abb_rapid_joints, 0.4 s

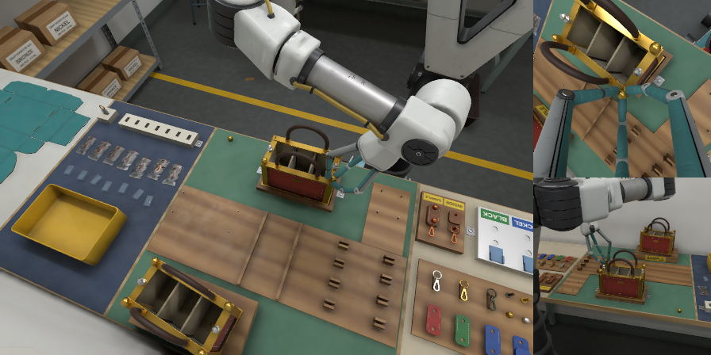R joints 94 29 -103 115 -99 102 163, 393 -135 137, 6 -40 -91, -20 89 -41, 11, tips 0 -12 199, 11 6 199, -10 6 199. Torso joints 393. Base. Camera 773 -84 740, -44 -28 -86, -49 87 -4
MoveAbsJ [93.7,29.4,-103.3,114.7,-98.9,101.6,163.1], vmax, fine, tool0;
g_MoveTo 11.0;
Set_thumb [0.0,-11.6,198.6];
Set_index [10.6,6.1,198.7];
Set_middle [-10.2,6.3,198.7];
Set_torso [392.9];
Set_base [0.0,0.0,0.0];

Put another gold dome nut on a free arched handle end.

MoveAbsJ [95.4,29.1,-105.5,114.4,-97.6,99.8,107.0], vmax, fine, tool0;
g_MoveTo 15.2;
Set_thumb [0.0,-13.9,199.0];
Set_index [11.7,6.8,198.9];
Set_middle [-12.5,7.7,199.0];
Set_base [0.0,0.1,0.0];
